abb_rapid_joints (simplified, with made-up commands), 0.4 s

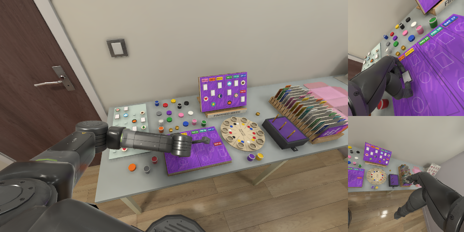R joints 6 132 31 99 123 -78 28, 365 -320 583, 0 0 -100, 100 0 0, 96, tips 15 -12 123, 21 106 124, 4 106 125, -13 107 122, -28 104 102. L joints 52 33 -84 109 20 -97 107, 422 137 21, -2 -1 -100, -85 -53 2, 18, tips 17 -23 106, 17 -69 108, 7 -43 72, -10 -40 64, -21 -39 58. Torso joints 330. Base. Head 20 46. Camera 75 27 643, 64 24 -73, 35 -94 -1
T_ROB_R: MoveAbsJ [6.1,131.9,31.4,99.2,123.5,-77.6,28.1], v10, fine, tool0;
T_ROB_R: g_MoveTo 96.0;
T_ROB_R: Set_thumb [15.0,-12.0,123.1];
T_ROB_R: Set_index [21.1,105.6,124.2];
T_ROB_R: Set_middle [4.0,106.3,125.3];
T_ROB_R: Set_ring [-12.5,106.7,121.6];
T_ROB_R: Set_little [-28.2,104.4,102.2];
T_ROB_L: MoveAbsJ [52.1,32.8,-84.1,108.8,20.1,-97.0,107.0], v10, fine, tool0;
T_ROB_L: g_MoveTo 18.3;
T_ROB_L: Set_thumb [16.5,-22.8,106.5];
T_ROB_L: Set_index [17.1,-69.1,107.9];
T_ROB_L: Set_middle [6.5,-43.2,72.4];
T_ROB_L: Set_ring [-9.7,-40.2,64.4];
T_ROB_L: Set_little [-21.5,-39.1,58.1];
Set_torso [330.3];
Set_base [0.0,0.0,0.0];
Set_head [20.3,45.6];

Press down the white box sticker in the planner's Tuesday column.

T_ROB_L: MoveAbsJ [52.0,32.5,-84.1,108.6,20.1,-97.0,107.0], v10, fine, tool0;
T_ROB_L: g_MoveTo 22.0;
T_ROB_L: Set_thumb [16.5,-19.8,106.5];
T_ROB_L: Set_index [16.0,-73.4,107.9];
T_ROB_L: Set_middle [6.5,-43.2,73.5];
T_ROB_L: Set_ring [-9.7,-40.2,65.4];
T_ROB_L: Set_little [-21.5,-39.1,59.1];
Set_base [0.1,-0.1,0.0];
